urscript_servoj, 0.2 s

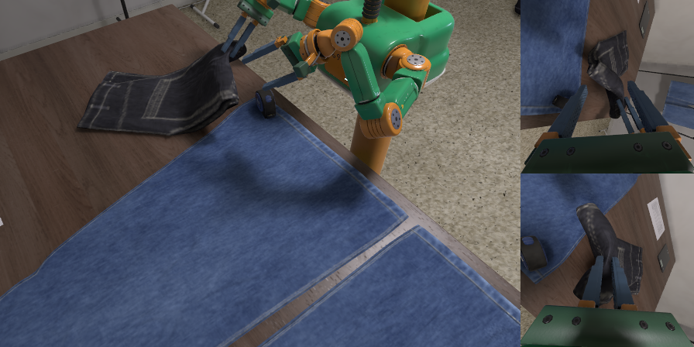R joints 117 45 -66 120 -97 104 11, 406 -138 937, 73 3 -68, 60 -50 62, 14. L joints 88 26 -31 101 -98 94 107, 422 13 962, 47 -67 -57, 37 -44 82, 70. Torso joints 553. Camera 859 661 1520, -36 -54 -76, -82 57 -2
servoj([2.0480, 0.7871, -1.1437, 2.0956, -1.6878, 1.8099, 0.1936]) # right
rq_move(212) # right
servoj([1.5336, 0.4609, -0.5493, 1.7627, -1.7060, 1.6411, 1.8665]) # left
rq_move(32) # left
set_torso([0.553])

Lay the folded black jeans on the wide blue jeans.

servoj([2.1742, 0.5876, -1.3092, 1.9770, -1.6922, 1.7777, 0.3730]) # right
rq_move(231) # right
servoj([1.5344, 0.4615, -0.5472, 1.7623, -1.7033, 1.6417, 1.8660]) # left
